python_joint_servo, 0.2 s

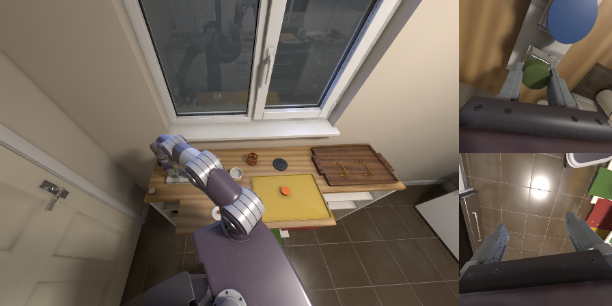R joints 60 20 34 99 0 27 -60, 237 -499 1083, 0 0 -100, 0 100 0, 94. L joints 114 70 19 44 1 47 59, -156 674 954, 1 1 -100, -10 -99 -1, 41. Torso joints 893. Base. Head 67 52. Camera -31 69 1762, 25 57 -78, 92 -40 0
right.servo_j([1.050, 0.350, 0.589, 1.728, -0.001, 0.476, -1.049])
right.gripper.move(0.094)
left.servo_j([1.993, 1.226, 0.335, 0.762, 0.017, 0.812, 1.036])
left.gripper.move(0.041)
torso.move(0.893)
base.move(0.000, 0.000, 0.000)
head.move(1.161, 0.901)

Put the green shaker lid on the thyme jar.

right.servo_j([1.049, 0.347, 0.589, 1.730, -0.001, 0.476, -1.048])
left.servo_j([1.990, 1.235, 0.332, 0.756, 0.009, 0.808, 0.526])
left.gripper.move(0.034)
head.move(1.159, 0.901)
